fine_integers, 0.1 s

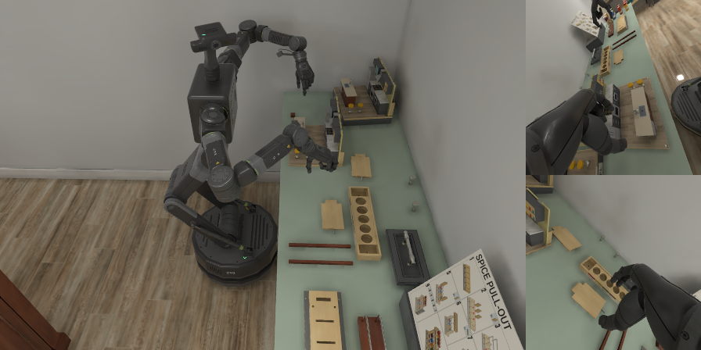R 440 -329 1073, 1 0 -100, 98 18 1, 67, tips 15 6 124, 24 88 125, 6 88 125, -10 40 66, -21 39 60. L 383 265 1063, 0 0 -100, -36 93 0, 40, tips 15 -9 124, 15 -84 125, 7 -44 74, -10 -40 66, -22 -39 59. Base. Camera 305 -1452 2124, -6 72 -69, 100 5 -3
43952,-32890,107282,20093,24131,108,6716,1508,578,12430,2351,8787,12520,584,8799,12495,-956,4017,6646,-2098,3895,5961,38271,26490,106310,5800,-30854,-67,3978,1478,-914,12444,1537,-8395,12535,651,-4389,7388,-1013,-4014,6562,-2162,-3857,5918,0,0,0

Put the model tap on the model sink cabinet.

done
